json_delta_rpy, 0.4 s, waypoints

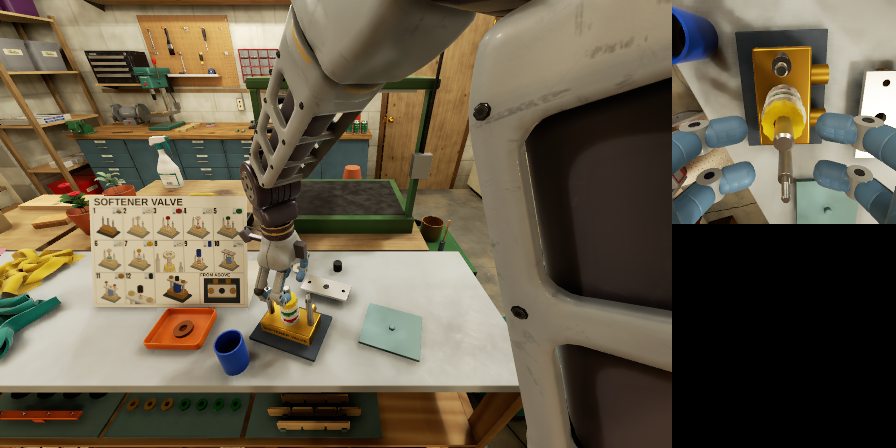R 661 298 147, 1 1 -100, 94 -33 0, 43, tips 18 -30 131, 18 28 131, -18 28 131, -18 -29 131. Camera 287 190 552, 84 0 -54, 0 -100 0

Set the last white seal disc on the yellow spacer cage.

{"arm": {"position": {"x": 57.0, "y": 2.1, "z": 21.6}, "rotation": {"roll": -0.1, "pitch": 0.1, "yaw": 0.0}, "grip": 0.38, "thumb": {"thumb_x": 0.0, "thumb_y": -1.1, "thumb_z": 0.0}, "index": {"index_x": 0.0, "index_y": 3.0, "index_z": 0.1}, "middle": {"middle_x": 0.0, "middle_y": 3.5, "middle_z": -0.1}, "ring": {"ring_x": 0.0, "ring_y": -3.3, "ring_z": 0.0}}}
